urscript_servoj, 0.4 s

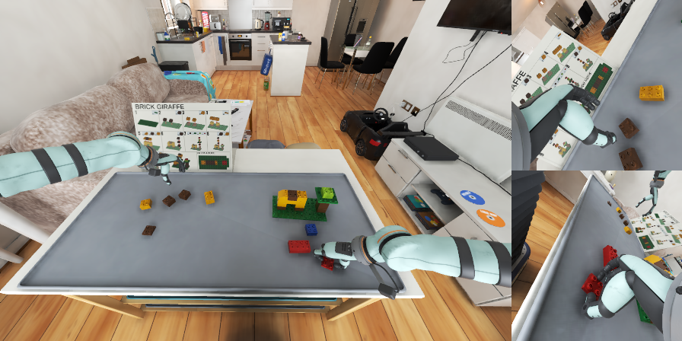R joints 56 84 -78 128 74 -29 6, 376 -212 5, 0 0 -100, 44 90 0, 17, tips 14 18 91, 14 58 91, 5 37 59. L joints 86 74 -83 91 95 -45 32, 622 282 124, 0 0 -100, -93 37 0, 55, tips 12 -5 104, 18 -73 106, 3 -74 105. Torso joints 186. Base. Head 0 31. Camera 188 0 554, 73 0 -68, 0 -100 0
servoj([0.9718, 1.4719, -1.3571, 2.2361, 1.2868, -0.5062, 0.1036]) # right
rq_move(203) # right
set_thumb([0.014, 0.018, 0.091]) # right
set_index([0.014, 0.058, 0.091]) # right
set_middle([0.005, 0.037, 0.059]) # right
servoj([1.5049, 1.2883, -1.4533, 1.5803, 1.6529, -0.7871, 0.5642]) # left
rq_move(80) # left
set_thumb([0.012, -0.005, 0.104]) # left
set_index([0.018, -0.073, 0.106]) # left
set_middle([0.003, -0.074, 0.105]) # left
set_torso([0.186])
set_base([0.000, 0.000, 0.0000])
set_head([-0.0016, 0.5492])

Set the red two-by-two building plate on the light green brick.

servoj([0.9807, 1.4906, -1.3467, 2.2578, 1.2909, -0.5188, 0.1328]) # right
rq_move(250) # right
set_thumb([0.014, 0.021, 0.089]) # right
set_index([0.015, 0.053, 0.090]) # right
set_middle([0.005, 0.037, 0.056]) # right
set_thumb([0.012, -0.006, 0.104]) # left
set_index([0.017, -0.073, 0.105]) # left
set_base([0.000, 0.000, 0.0003])
